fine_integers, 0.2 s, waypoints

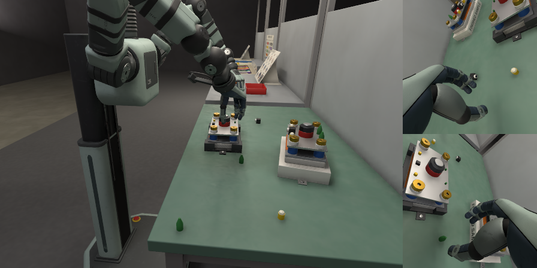R 434 -191 1009, 0 0 -100, 65 76 0, 53, tips 13 7 105, 20 71 106, 5 72 106, -8 34 55. L 451 324 973, 0 -1 -100, -65 76 0, 33, tips 13 -17 104, 19 -62 105, 5 -62 105, -8 -34 55. Base. Camera 429 -935 1248, -11 92 -37, 99 12 1
43363,-19139,100886,-10788,-29495,-73,5265,1271,652,10459,2022,7149,10558,529,7205,10580,-842,3385,5510,45083,32436,97327,10964,-29417,93,3305,1257,-1674,10413,1948,-6233,10496,480,-6245,10538,-832,-3374,5501,0,0,0

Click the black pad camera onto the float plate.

41851,-23348,100886,-11043,-29378,3,5296,1282,569,10460,2025,7130,10558,529,7187,10577,-844,3384,5520,47306,30688,96327,9168,-30099,125,3322,1226,-1677,10454,1951,-6220,10498,483,-6237,10541,-831,-3368,5444,12,10,-4
